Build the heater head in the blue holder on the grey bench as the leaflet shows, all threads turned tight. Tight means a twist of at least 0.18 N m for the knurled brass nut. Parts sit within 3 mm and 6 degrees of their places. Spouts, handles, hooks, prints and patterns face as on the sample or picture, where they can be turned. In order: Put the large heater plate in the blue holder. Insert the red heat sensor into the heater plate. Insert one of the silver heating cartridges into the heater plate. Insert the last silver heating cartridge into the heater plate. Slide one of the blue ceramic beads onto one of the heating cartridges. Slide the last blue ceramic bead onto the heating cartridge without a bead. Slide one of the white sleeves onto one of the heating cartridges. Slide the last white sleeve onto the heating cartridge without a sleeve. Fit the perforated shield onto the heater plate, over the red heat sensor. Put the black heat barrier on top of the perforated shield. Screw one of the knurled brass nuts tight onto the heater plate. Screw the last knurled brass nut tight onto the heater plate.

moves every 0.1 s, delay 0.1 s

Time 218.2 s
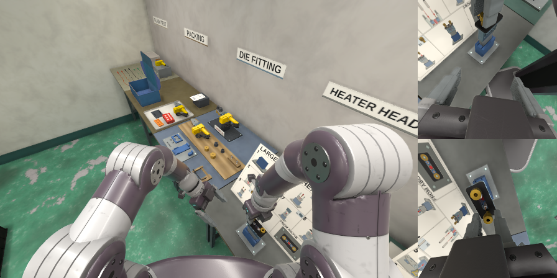C543 R540666315498600501416499446026e544545285 L510669323563572470456500410094e464570303

R499499499501446500500
R500499499501446500500
R500499499501446499500
R500500499501446499500
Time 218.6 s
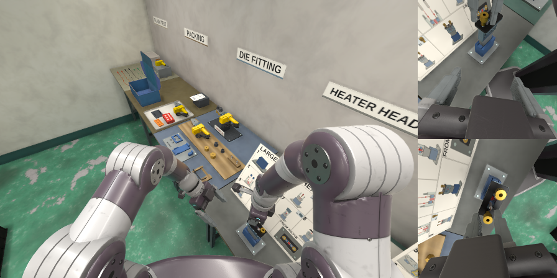C543 R540666315498600501483501401026e544545285 L510669323563572470456500410094e464570303

R500500499501446499500
R500499499501446499500
R500499499501445500500
R500499499501446500500
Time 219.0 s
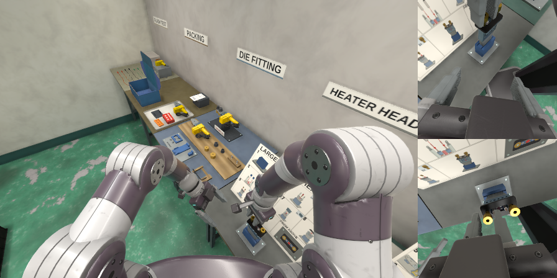C543 R540666315498600501562502421026e544545285 L510669323563572470456500410094e464570303

R500499499501446499500
R499499499501446499500
R499500499501446499500
R500500499501446499500
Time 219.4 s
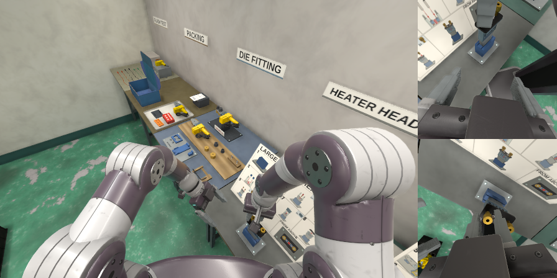C543 R540666315498600501600502493026e544545284 L510669323563572470456500410094e464570303

R500499500501446499500
R500499499501446499500
R500499499501446499500
R500499499501446500500
